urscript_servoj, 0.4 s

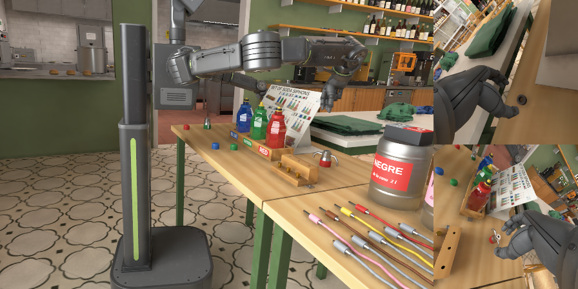R joints 109 60 -106 79 131 -73 -61, 542 -300 992, 0 0 -100, 26 97 0, 36, tips 12 15 105, 20 64 105, 5 63 105, -8 34 55, -18 33 50. L joints 81 53 -98 49 121 -45 -43, 638 433 813, 0 0 -100, -90 44 0, 50, tips 12 -8 104, 20 -70 105, 5 -71 105, -8 -34 55, -18 -33 50. Torso joints 638. Base. Camera 10 -1185 1123, 17 94 -28, 98 -17 5
servoj([1.9097, 1.0449, -1.8425, 1.3848, 2.2843, -1.2761, -1.0616]) # right
rq_move(140) # right
set_thumb([0.012, 0.015, 0.105]) # right
set_index([0.020, 0.064, 0.105]) # right
set_middle([0.005, 0.063, 0.105]) # right
set_ring([-0.008, 0.034, 0.055]) # right
set_little([-0.018, 0.033, 0.050]) # right
servoj([1.4147, 0.9247, -1.7021, 0.8592, 2.1125, -0.7894, -0.7562]) # left
rq_move(97) # left
set_thumb([0.012, -0.008, 0.104]) # left
set_index([0.020, -0.070, 0.105]) # left
set_middle([0.005, -0.071, 0.105]) # left
set_ring([-0.008, -0.034, 0.055]) # left
set_little([-0.018, -0.033, 0.050]) # left
set_torso([0.638])
set_base([0.000, 0.000, 0.0000])

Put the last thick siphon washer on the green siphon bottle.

servoj([1.9100, 1.0449, -1.8424, 1.3845, 2.2845, -1.2769, -1.0613]) # right
set_thumb([0.013, 0.015, 0.105]) # right
set_ring([-0.008, 0.033, 0.055]) # right
set_little([-0.018, 0.033, 0.049]) # right
servoj([1.3838, 0.9116, -1.6871, 0.8358, 2.1213, -0.7753, -0.7788]) # left
rq_move(96) # left
